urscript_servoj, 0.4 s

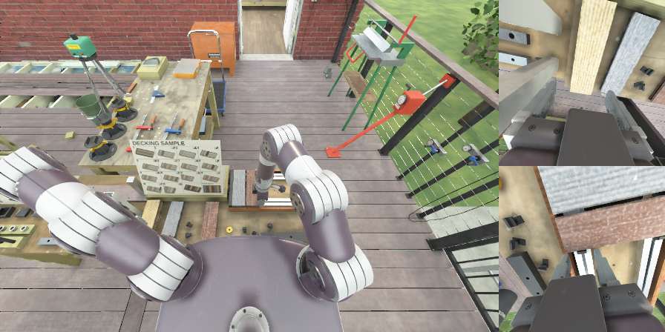R joints -21 54 25 92 -2 8 -67, 406 -59 85, 1 0 -100, 100 -1 1, 46. L joints 59 50 14 106 1 11 -59, 248 504 143, 0 0 -100, 3 -100 0, 94. Torso joints 901. Base. Head 0 55. Camera 15 2 926, 57 0 -82, 0 -100 0
servoj([-0.3610, 0.9434, 0.4444, 1.6058, -0.0408, 0.1394, -1.1642]) # right
rq_move(131) # right
servoj([1.0376, 0.8682, 0.2371, 1.8445, 0.0187, 0.1850, -1.0306]) # left
rq_move(0) # left
set_torso([0.901])
set_base([0.000, 0.000, 0.0000])
set_head([-0.0002, 0.9583])

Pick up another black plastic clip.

servoj([-0.5869, 0.9460, 0.4196, 1.5745, -0.0086, 0.1973, -0.9014]) # right
servoj([1.0364, 0.8675, 0.2374, 1.8454, 0.0165, 0.1841, -1.0274]) # left
set_base([0.000, 0.000, -0.0003])
set_head([-0.0013, 0.9584])
